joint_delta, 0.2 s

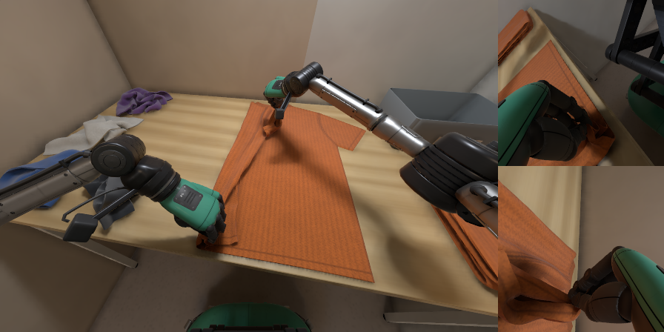R joints 88 23 -68 62 50 -45 -21, 788 -109 87, 53 -28 -80, 60 79 12, 0, tips 15 48 123, 22 53 126, 2 50 127, -12 47 122, -28 49 109. L joints 57 61 -50 134 99 -75 -45, 322 91 36, 0 -2 -100, 31 95 -1, 0, tips 15 -53 118, 23 -59 126, 4 -48 121, -12 -49 122, -28 -52 109. Torso joints 163. Base. Head 0 34. Camera 188 0 402, 67 0 -74, 0 -100 0

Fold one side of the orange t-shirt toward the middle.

R485501498488494498509500t506538475i497474486m503485491r500501500l500501500 L496499497500494504499500t505475483i497528487m500504498r500500500l500500500 B500500500
